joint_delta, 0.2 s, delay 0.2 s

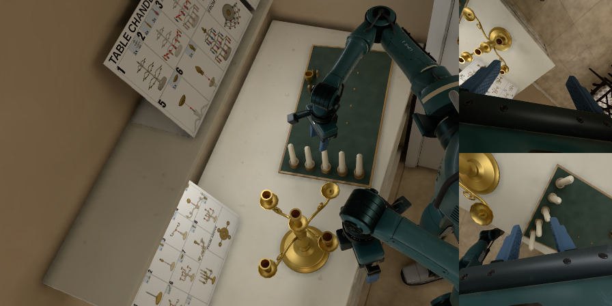R joints 91 83 -85 128 -91 87 35, 365 -330 272, 15 3 -99, 18 -98 0, 48. L joints 153 21 -120 78 -35 103 -133, 398 122 582, 0 0 -100, 0 100 0, 110. Torso joints 495. Base. Camera 525 443 1626, 7 -52 -85, -95 22 -21

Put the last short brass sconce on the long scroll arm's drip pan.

R438633483410496445244500 B500500500
